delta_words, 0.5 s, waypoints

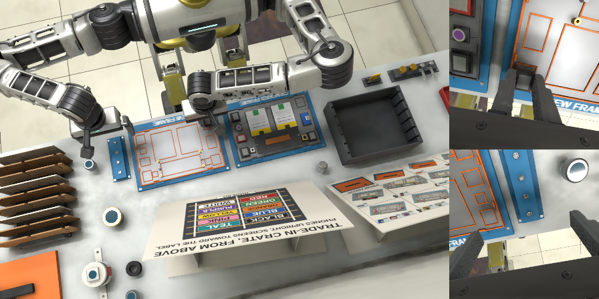R -325 909 315, 0 100 0, -97 0 -24, 110. L -69 960 376, 1 100 0, -97 1 -23, 21. Base. Camera 989, -2 96 29, 100 2 0

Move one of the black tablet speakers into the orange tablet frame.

R right 0 L left 1 down 9 near 1 tipaway 0 close 4 B500500500
